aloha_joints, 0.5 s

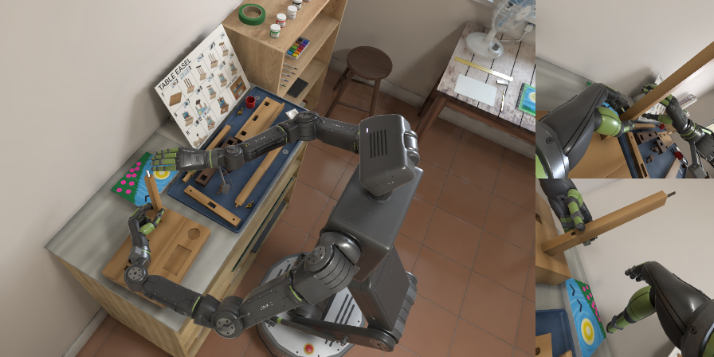R joints 63 14 -77 81 -13 -31 50, 644 100 138, 77 19 -61, 35 68 64, 96, tips 15 -12 123, 21 106 124, 4 106 125, -13 107 122, -28 104 102. L joints 35 35 -16 59 125 -63 -4, 587 241 125, -7 -99 -8, -100 8 -5, 16, tips 16 -30 126, 22 -62 124, 3 -61 124, -9 -40 66, -22 -39 60. Torso joints 422. Base. Camera 82 641 1276, 19 -51 -84, -86 -49 10
[0.611, 0.618, -0.283, 1.023, 2.190, -1.108, -0.061, 0.16, 0.016, -0.030, 0.126, 0.022, -0.062, 0.124, 0.003, -0.061, 0.124, -0.009, -0.040, 0.066, -0.022, -0.039, 0.060, 1.100, 0.241, -1.350, 1.417, -0.229, -0.535, 0.876, 1.00, 0.015, -0.012, 0.123, 0.021, 0.106, 0.124, 0.004, 0.106, 0.125, -0.013, 0.107, 0.122, -0.028, 0.104, 0.102, 0.422, 0.000, 0.000, 0.000]

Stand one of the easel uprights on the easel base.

[0.681, 0.639, -0.263, 0.870, 2.199, -1.224, -0.108, 0.36, 0.015, -0.021, 0.124, 0.023, -0.070, 0.125, 0.005, -0.070, 0.125, -0.009, -0.040, 0.066, -0.022, -0.039, 0.060, 1.099, 0.243, -1.350, 1.420, -0.229, -0.536, 0.876, 1.00, 0.015, -0.012, 0.123, 0.021, 0.106, 0.124, 0.004, 0.106, 0.125, -0.013, 0.107, 0.122, -0.028, 0.104, 0.102, 0.422, 0.000, 0.000, 0.000]
